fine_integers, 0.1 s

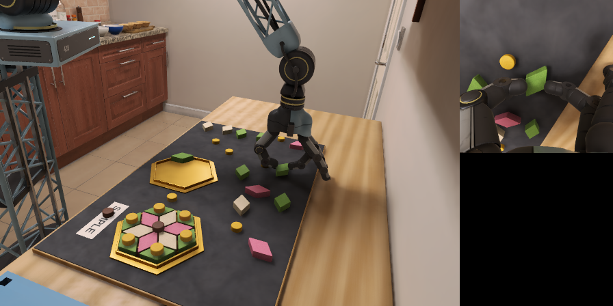R 795 -247 34, 0 -1 -100, 99 -14 0, 26, tips 0 -26 158, 30 113 166, 0 22 160, -30 112 166. Camera 610 -1038 478, 4 89 -46, 100 -2 5
79533,-24658,3350,23675,20581,-60,2562,0,-2649,15794,3034,11329,16557,0,2243,15980,-3034,11222,16645

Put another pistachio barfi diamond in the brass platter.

78751,-24871,5307,23999,20288,-77,1065,0,-2493,15759,3034,11160,16692,0,1957,15882,-3034,11108,16772
